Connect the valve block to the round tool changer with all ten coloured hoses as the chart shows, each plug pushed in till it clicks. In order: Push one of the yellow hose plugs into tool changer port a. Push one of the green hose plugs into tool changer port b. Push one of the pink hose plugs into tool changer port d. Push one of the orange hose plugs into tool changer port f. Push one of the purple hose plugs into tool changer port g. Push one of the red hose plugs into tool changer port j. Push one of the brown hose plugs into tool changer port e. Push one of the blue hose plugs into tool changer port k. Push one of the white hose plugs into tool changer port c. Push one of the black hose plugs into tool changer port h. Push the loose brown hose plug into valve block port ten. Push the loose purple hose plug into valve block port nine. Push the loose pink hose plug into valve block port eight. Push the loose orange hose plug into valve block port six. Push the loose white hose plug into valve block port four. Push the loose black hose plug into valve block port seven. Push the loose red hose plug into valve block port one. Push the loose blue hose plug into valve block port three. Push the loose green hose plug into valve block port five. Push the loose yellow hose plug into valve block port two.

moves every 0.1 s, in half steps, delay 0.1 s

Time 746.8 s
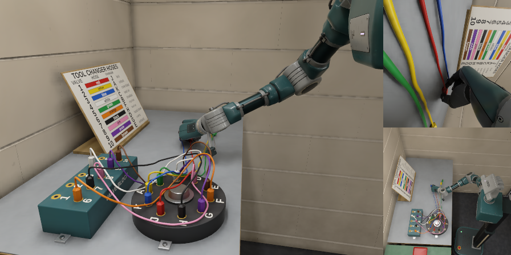C519 R499600498509557582400505508005t515534624i515564627m506543574r490540566l478539560e593534471

Rt501505498i502489497
Rt502515494i504479492m500500497r500500498l501500498
Rt503525489i506470486r500500497
Rt503527488i506471486m500500497l501500497
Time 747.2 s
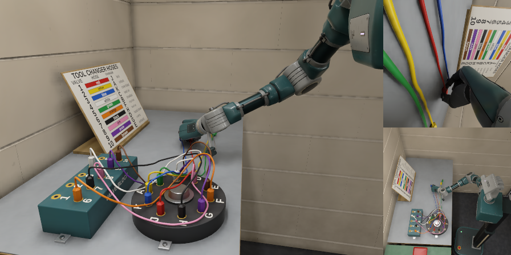C519 R499600498510557582400505508002t516535624i516560626m506544573r490540565l479539559e593534471

Rm500500497r500500497
Ri505473488m500500497r500500497l500500498
R505500496m500500497r500500497l500500498
R503476490m500500497r500500497l500500498
